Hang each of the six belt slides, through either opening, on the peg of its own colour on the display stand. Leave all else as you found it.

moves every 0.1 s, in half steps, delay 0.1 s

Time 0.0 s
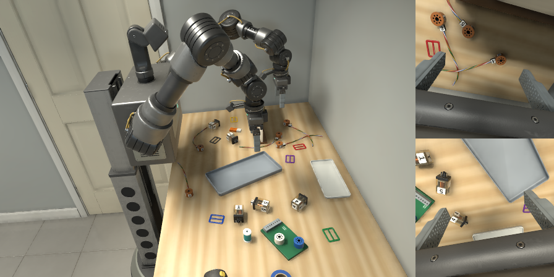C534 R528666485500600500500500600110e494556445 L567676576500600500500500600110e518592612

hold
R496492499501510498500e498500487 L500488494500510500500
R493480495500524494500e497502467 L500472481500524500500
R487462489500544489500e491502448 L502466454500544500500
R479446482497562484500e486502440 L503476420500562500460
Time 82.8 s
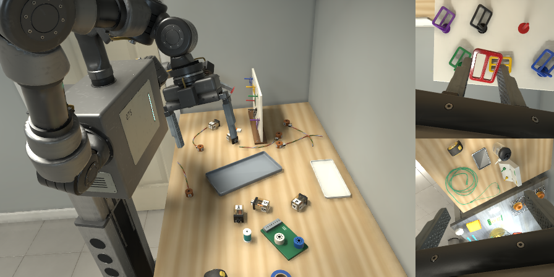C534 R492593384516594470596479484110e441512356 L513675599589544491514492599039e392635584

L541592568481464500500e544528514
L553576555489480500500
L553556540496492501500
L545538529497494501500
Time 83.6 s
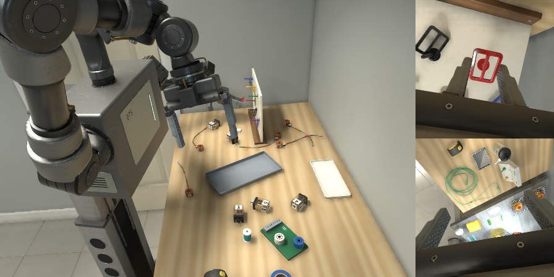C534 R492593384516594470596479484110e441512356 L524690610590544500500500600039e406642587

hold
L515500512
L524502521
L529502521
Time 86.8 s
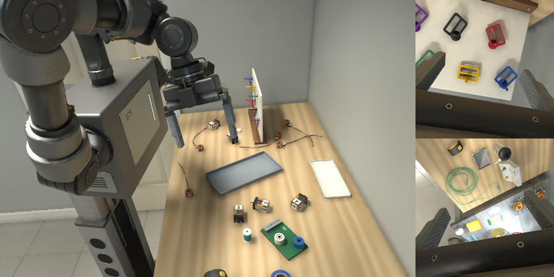C534 R492593384516594470596479484110e441512356 L508676605590543500501500600110e388629583

hold
hold
hold
hold
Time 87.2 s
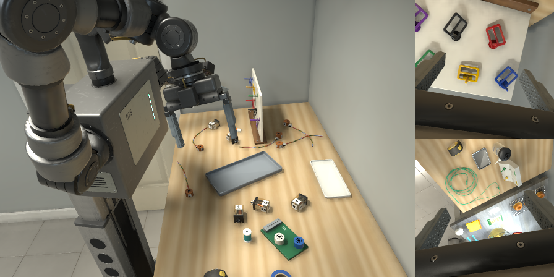C534 R492593384516594470596479484110e441512356 L508676605590543500501500600110e388629583

hold
hold
hold
hold
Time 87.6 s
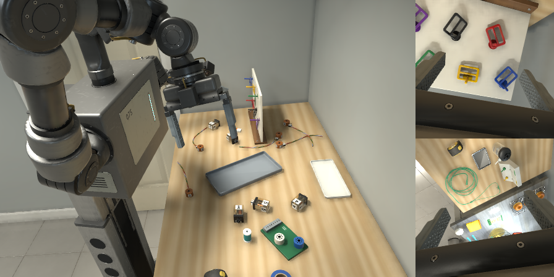C534 R492593384516594470596479484110e441512356 L508676605590543500501500600110e388629583

done
